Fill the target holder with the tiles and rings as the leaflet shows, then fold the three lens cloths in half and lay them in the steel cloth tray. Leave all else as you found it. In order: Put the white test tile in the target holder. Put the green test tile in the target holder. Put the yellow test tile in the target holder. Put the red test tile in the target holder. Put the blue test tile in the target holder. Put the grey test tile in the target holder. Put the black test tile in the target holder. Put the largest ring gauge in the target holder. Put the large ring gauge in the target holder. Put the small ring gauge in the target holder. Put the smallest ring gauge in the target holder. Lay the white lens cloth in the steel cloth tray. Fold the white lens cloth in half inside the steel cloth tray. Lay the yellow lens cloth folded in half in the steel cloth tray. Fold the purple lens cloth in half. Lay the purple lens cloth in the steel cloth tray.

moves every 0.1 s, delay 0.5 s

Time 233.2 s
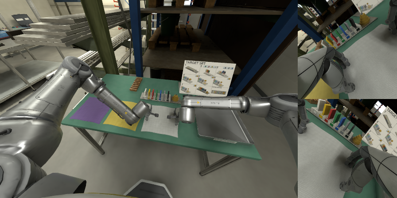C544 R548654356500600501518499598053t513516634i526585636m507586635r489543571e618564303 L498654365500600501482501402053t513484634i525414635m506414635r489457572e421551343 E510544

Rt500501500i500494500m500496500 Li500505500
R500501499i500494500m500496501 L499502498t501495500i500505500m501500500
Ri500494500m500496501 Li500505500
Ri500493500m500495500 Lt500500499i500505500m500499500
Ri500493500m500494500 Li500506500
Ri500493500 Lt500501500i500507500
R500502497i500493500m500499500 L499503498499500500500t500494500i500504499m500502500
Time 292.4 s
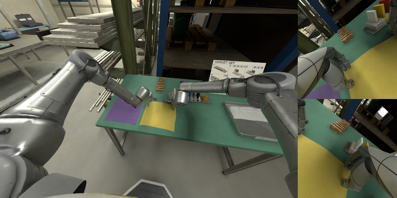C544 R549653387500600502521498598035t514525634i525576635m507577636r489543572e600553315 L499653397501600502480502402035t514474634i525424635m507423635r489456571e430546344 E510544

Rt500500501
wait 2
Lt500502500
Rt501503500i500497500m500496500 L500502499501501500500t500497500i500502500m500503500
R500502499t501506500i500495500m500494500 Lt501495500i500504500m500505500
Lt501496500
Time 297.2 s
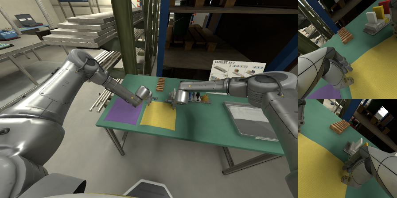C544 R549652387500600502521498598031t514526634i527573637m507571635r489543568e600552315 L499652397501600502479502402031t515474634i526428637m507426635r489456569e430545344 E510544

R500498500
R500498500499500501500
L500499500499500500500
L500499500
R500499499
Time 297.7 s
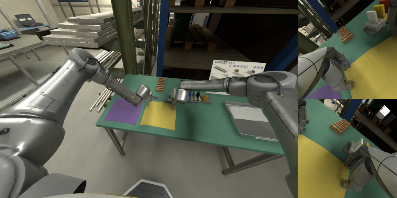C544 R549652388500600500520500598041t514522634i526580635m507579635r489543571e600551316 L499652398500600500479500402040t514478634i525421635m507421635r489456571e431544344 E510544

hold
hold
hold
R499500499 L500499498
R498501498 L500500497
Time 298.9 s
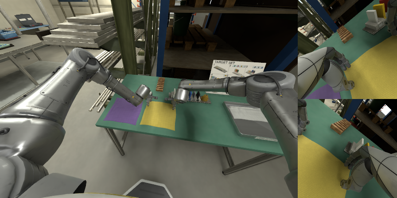C544 R548652388500600499520501598041t514522634i526580635m507579635r489543571e599552316 L499652397500600499479499402040t514478634i525421635m507421635r489456571e431544344 E510544

L499499499500500500500
hold
L500499499
hold
L500500499
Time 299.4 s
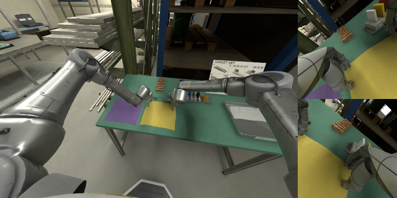C544 R548653387500600499520501598041t514522634i526580635m507579635r489543571e598552316 L499652397500600500480500402040t514478634i525421635m507421635r489456571e430545344 E510544

R500501499 L500501499
R500503499 L500503498
R499504498 L500504498
R500503498 L500504499
R500504498
Ri500499500 L499504498
Li500499500
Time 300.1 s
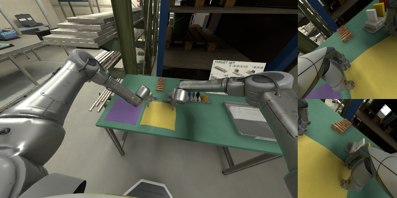C544 R548653387500600499520501598041t514522634i526580635m507579635r489543571e598553316 L499653397500600499480499402040t514478634i525421635m507421635r489456571e430545345 E510544

Rm500501501 Lm500499500
Ri500499501
Li501499501
Lm500499501
hold
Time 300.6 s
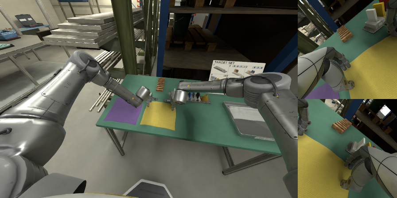C544 R548654388500600500520500598041t514522634i526579636m507579635r489543571e598553317 L499654398500600500480500402040t514478634i526421635m507421635r489456571e430546345 E510544

Rt500501500i500497499m500499500 Lt500498500i500501500m500500501
Rt501504500i500493499m500495500 Lt501495500i500505500m500504500
Ri500494500 Lm500505500
Rt501504500i500495500m500495500 Lt501495500i500505500
Rt500503500i500501500m500495500 Lt501495500i500506500m500505500
Rt500503501m500495500 Lt501495500i500506500m500505500
Rt500503501m500498500 L500504497t501495500i500502500m500505500
Rt501504500m500499500 L500504497t501495500i500502499m500505500
Rt501506500 Lt501495500m500505500
Lt501495500m500506500
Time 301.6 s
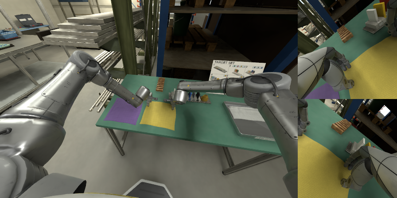C544 R548653388500600500520500598034t515526634i526577636m507575635r489543571e598553317 L499653398500600501480501402034t514474634i526424636m507424635r489456571e430546345 E510544

Rt501505500m500499500 Lt501494500m499501500
Rt501507500 Lt501493499
Lt501494499
R500504499t501504499i500498500 Lt501494499
R500504499500501500500t502514496i499493499m499493498r500500499
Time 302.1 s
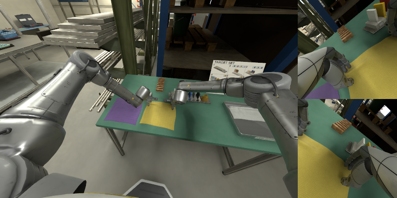C544 R548653388500600500520500598032t515529635i526578636m507576636r489543571e598553317 L499653398500600500480501402027t515470635i526424636m507429636r489456571e430546345 E510544

Rt503523492i499488498m499488497r500500497 Lt501497500m500501500
R500503499t503528489i498485496m499486495 Lt500497500
Rt501517493m500491497r500500497 L499504497
R500503497t499508497i499491498r500500497 Lt501496500
Rt498503499m500498500r500500497 Lt501495500
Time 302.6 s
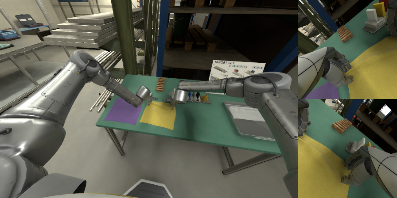C544 R548653388500600499520501598030t515531635i526578636m507577636r489543571e598553317 L499653398500600500480500402019t516462634i526426635m506429636r489456571e431546345 E510544

R500499499500500500500t496481507i501504502m501505504r500500504 L500499499500500500500
Rt497485507i501501502m501502504
Rt498488506i501500501m500501503 L500500500t500495498i499503500m500503499r500500499
Rt500499502i501499501m500497501 Lm500503499r500500497
Rt500502501i501498501m500496501
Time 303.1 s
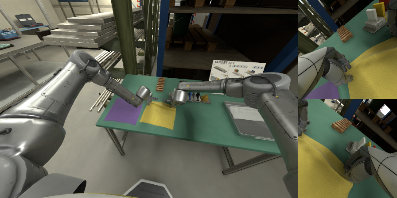C544 R548654388500600500521500598000t520557627i525568633m506562631r489543567e598553317 L499653398500600500480500402017t517460635i526426635m507428636r489456571e430546345 E510544

Rt500503500m500496500 Lt500493498i500504499m500504499r500500497
Rt500500501i500497500m500499500 Lt501485494i499508498m500508497r500500497
Rt498491500i500501500m500504500 L500500499t502482492i499510497m500509496r500500497
Rt498486500i500505500m500510500 L500501499t501487494r500500497
Rt497481499i500510500m500514500 L500502499t500488495r500499497
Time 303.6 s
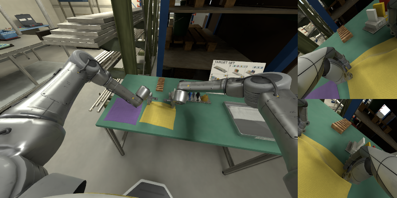C544 R548653388500600500521500598006t517543634i525566635m507564635r489543571e598553316 L499653398500600500480500402008t518454633i525428635m507431635r489456569e430546345 E510544

Rt497479498i499514500m499517499 L500502499t500489495m500506498r500499497
Rt497478498i499518500m499518499 Lt500489495
Rt497479498i499518499m499516498 Lt500489495r500499498
Rt498486499i500515499m500508500 Lt500489495
Rt500501501i501503500m501500501 Lt500489495
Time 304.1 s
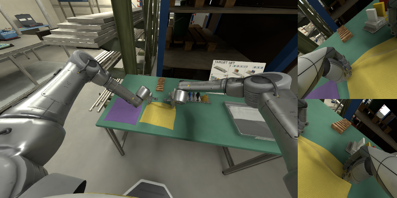C544 R548653387500600500521500598014t516536634i526566635m507567635r489543571e598553316 L499654398500600500480500402000t519447631i525432634m507436633r489456565e430547345 E510544

Rt501516501i501491501m501492501r500500498 Lt500489495r500499499
Rt502525499i500485500m500489499r500500497 Lt500489495
Rt499496501i501499501m500500501r500500501 Lt500489495i499506498
Rt498491501i500499500m500501501r500500502 Lt500489495
Rt498491501m500501501 Lt500489495
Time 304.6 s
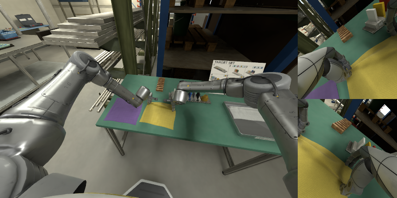C544 R548654387500600500521500598061t512510632i524586634m506589633r489543571e598553317 L499654398500600500480500402000t519447631i525432634m507436634r489455561e430547345 E510544

Rt500502500i500500501m500499500 Lt500489495
Rt501512499i500496500m500496499r500500498 Lt500489496
Rt501519497i500492499m500493498r500500497 Lt500489496
Rt501516497m500493498r500500497 Lt500489495
Rt500506499m500495500r500500497 Lt500489495
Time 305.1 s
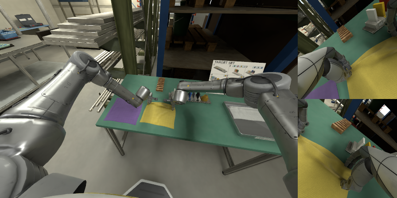C544 R548654388500600500521500598049t513516634i525580635m507584635r489543571e598553317 L499654398500600500480500402000t519447631i525432634m507436634r489454560e430547345 E510544

Rt499498501i500497500r500500497 L500501499t500489495
Rt498495502m500500501r500500497 Lt500489495
Rr500501497 Lt500489495
Rt499497501 Lt500489495
Rr500501500 Lt500489495
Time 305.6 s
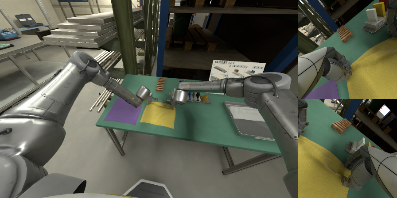C544 R548654388500600500521500598025t516534632i525575635m507576633r489543568e598553317 L499654398500600500480500402000t519447632i525432634m507435634r489454560e430547345 E510544

Rt499498500i500498500r500500502 Lt500489495
Rr500500503 Lt500489495
Rm500500501r500499503 Lt500489495
Rt500499500 L500502499t500489495
Rr500500502 Lt500489495
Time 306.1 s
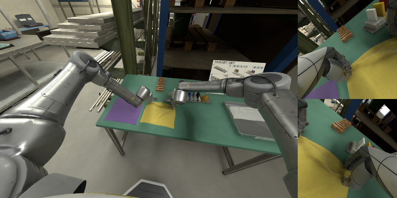C544 R548654388500600500521500598030t515529634i525574635m507575634r489544564e598553316 L499654398500600500480500402000t519447632i525432634m507436634r489454560e430547345 E510544

Lt500489495
Lt500489495
Rt500499500r500500501 Lt500489495
Lt500489495
Rm500501500 Lt500489495
Ri500499500r500500501 Lt500489495
R500499499t500498500i500502500m500502500 Lt500489495
R500496499t499496500i500504500m500503500r500499502 Lt500489495
R499493499i500505500m500503500 Lt500489495
R499491498 Lt500489495
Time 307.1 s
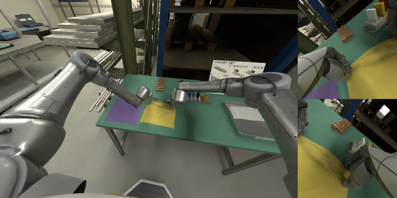C544 R548654388500600500521500598033t515526634i526574635m507576635r489544570e598553317 L499654398500600500480500402000t519447632i525432634m507436634r489454560e430547345 E510544

R500491497 Lt500489495
R500492497 Lt500489495
R500494498 Lt500489495
R500496498 Lt500489495
R500497498 Lt500489495
Lt500489495
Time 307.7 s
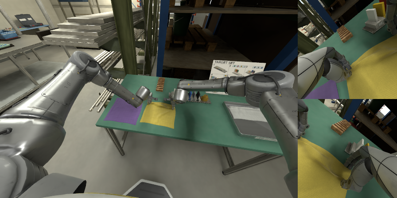C544 R548650387500600500521500598041t514523634i526579635m507579635r489543572e599551316 L499654398500600500480500402000t519447632i525432634m507436634r489454560e430547345 E510544

Lt500489495
Lt500489495
Lt500489495
Lt500489495
Lt500489495
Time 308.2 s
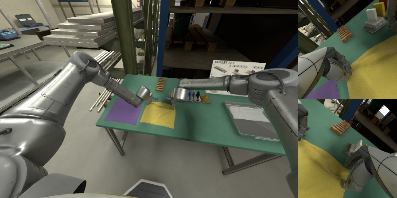C544 R548649387500600500521500598041t514523634i526580635m507579635r489543572e600549316 L499654398500600500480500402000t519447632i525432634m507436634r489454560e430547345 E510544

R500500499499500500500 Lt500489495
R500502498 Lt500489495
R499504497498500501500 Lt500489495
R499505497497500501500 Lt500489495
R500505497497500501500 Lt500489495
R500504497 Lt500489495
R500503497498500500500 Lt500489495
R500502498 Lt500489495
R500501499 Lt500489495
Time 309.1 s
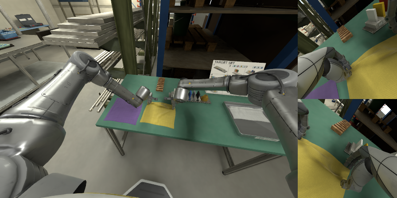C544 R547650386499600497521503598041t514522634i526580635m507579635r489543572e599550316 L499654398500600500480500402000t519447632i525432634m507436634r489454560e430547345 E510544

R500500499500500501500 Lt500489495
Lt500489495
Lt500489495
Lt500489495
Lt500489495
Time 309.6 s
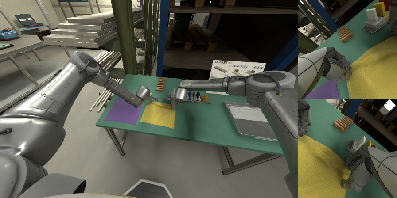C544 R547652385499600493521507598041t514522634i526580635m507579635r489543572e599552316 L499654398500600500480500402000t519447632i525432634m507436634r489454560e430547345 E510544

R500500499 Lt500489495
R500502499 Lt500489495
R500502499 Lt500489495
R500502499 Lt500489495
Lt500489495
R500501499 Lt500489495
Lt500489495
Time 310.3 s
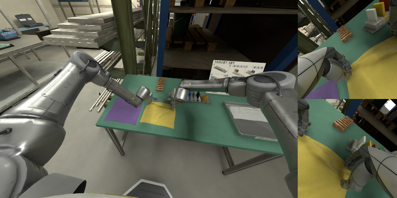C544 R547652385498600493521507598041t514522634i526580635m507579635r489543572e599552316 L499654398500600500480500402000t519447632i525432634m507436634r489454560e430547345 E510544

Lt500489495
Lt500489495
Lt500489495
R500501500 Lt500489495
R501501502i500500501 Lt500489495
R501501503m500501501 Lt500489495
R501501504m501502501 Lt500489495
R502502505 Lt500489495
R502502505i501505501m500503501 Lt500489495
R502502505i501507501m500504501 Lt500489495
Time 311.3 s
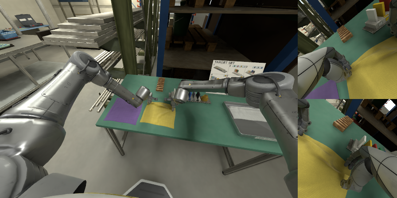C544 R547653385498600494521507598040t514522634i525578635m507578635r489543572e599553316 L499654398500600500480500402000t519447632i525432634m507436634r489454560e430547345 E510544

R502502506i501508501 Lt500489495
R502502506i501509501m500505501 Lt500489495
R502502505i501509501 Lt500489495
R502502504i501510501m500505501 Lt500489495
R502502504 Lt500489495
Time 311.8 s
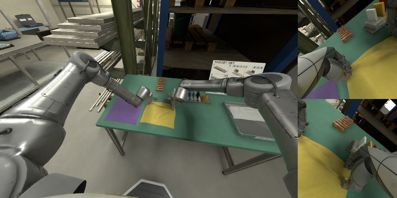C544 R548653388498600494521507598037t514522634i525574635m507577635r489543572e598553317 L499654398500600500480500402000t519447632i525432634m507436634r489454560e430547345 E510544

R501502503i501509501 Lt500489495
R501502501i501509501m500504501 Lt500489495
Lt500489495
R501502500 Lt500489495
Ri501509500 Lt500489495
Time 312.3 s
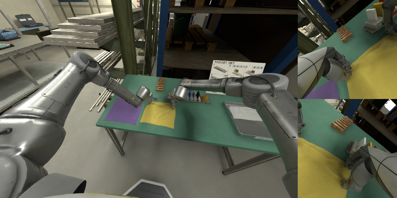C544 R549653391498600494520507598040t514522634i526577635m507579635r489543572e597554317 L499654398500600500480500402000t519447632i525432634m507436634r489454560e430547345 E510544

Lt500489495
Lt500489495
Ri500505501m500503501 Lt500489495
Lt500489495
R501503499500500499500i500504501m500502501 Lt500489495
R501504499501500499500i500503501 Lt500489495
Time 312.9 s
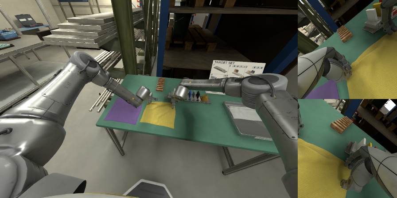C544 R549653391498600494521507598042t514522634i526581635m507580635r489543572e597554317 L499654398500600500480500402000t519447632i525432634m507436634r489454560e430547345 E510544

R501504498502500499500 Lt500489495
R501505498503500499500 Lt500489495
R501505498503500499500i500503500 Lt500489495
R501504498502500499500i500503500 Lt500489495
R501504499501501499500 Lt500489495
Rt500499500i500502500m500501500 Lt500489495
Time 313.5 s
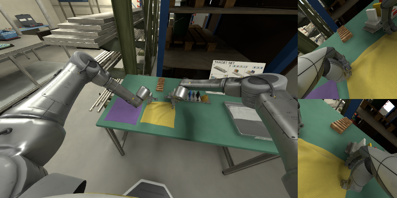C544 R549653392499600496520504598042t514522634i526581636m507580635r489543572e597554317 L499654398500600500480500402000t519447632i525432634m507436634r489454560e431547345 E510544

R501504498t500504500i500498500m500498500r500501499 Lt500489495
Rt500508499i500496499m500496499r500500497 Lt500489495
Rt501511499i499494500m500495499 Lt500489495
Rt501510499r500500497 Lt500489495
Rt500508499i499496500r500500497 Lt500489495
